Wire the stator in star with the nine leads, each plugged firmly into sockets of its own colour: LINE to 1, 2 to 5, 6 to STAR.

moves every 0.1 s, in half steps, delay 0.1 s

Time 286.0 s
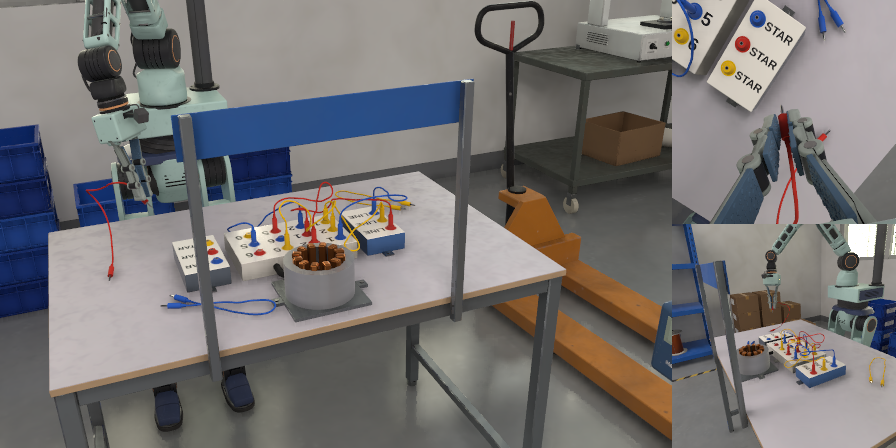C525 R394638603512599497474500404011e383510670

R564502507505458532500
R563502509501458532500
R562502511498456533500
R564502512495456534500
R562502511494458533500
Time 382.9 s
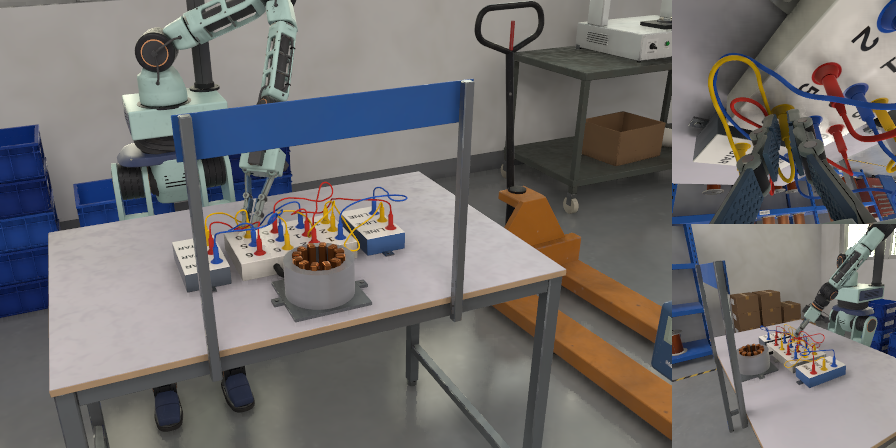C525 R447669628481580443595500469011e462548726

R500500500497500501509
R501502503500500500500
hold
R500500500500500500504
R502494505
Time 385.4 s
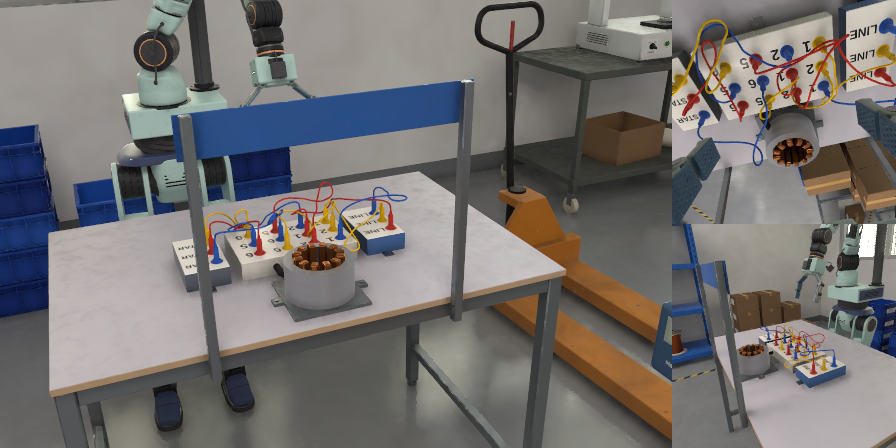C525 R469619636513594469593500538138e421503719

hold
hold
hold
hold
hold
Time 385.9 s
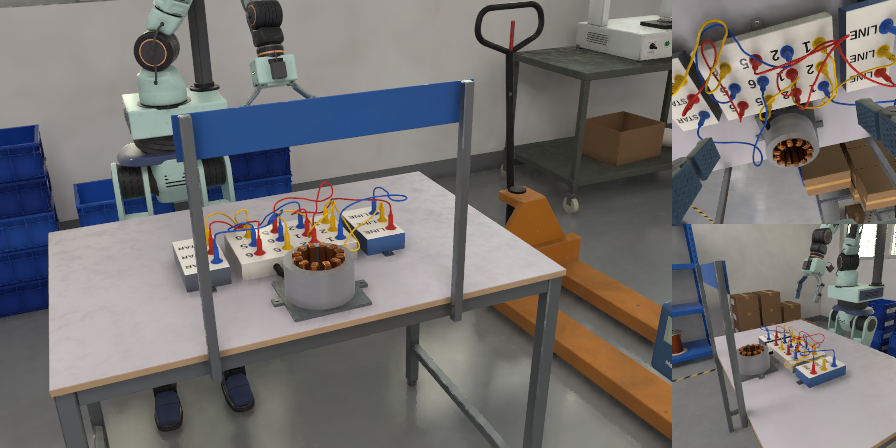C525 R469619636513594468593500538138e421503719

hold
hold
hold
hold
hold
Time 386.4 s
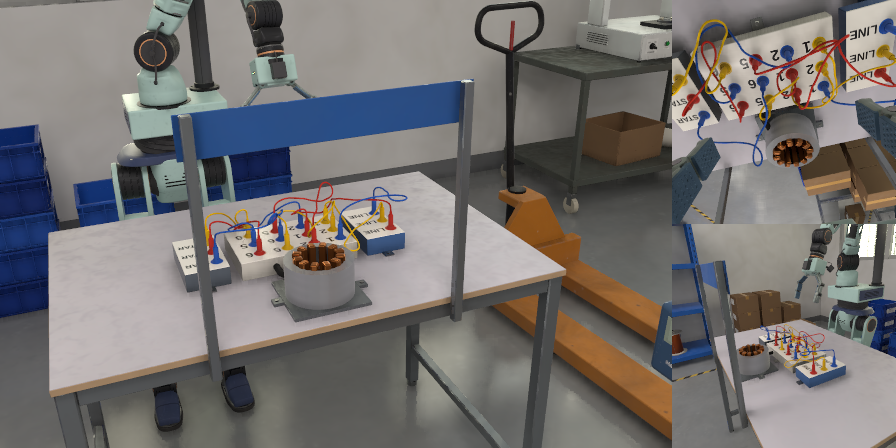C525 R469619636513594468593500538138e421503719

done
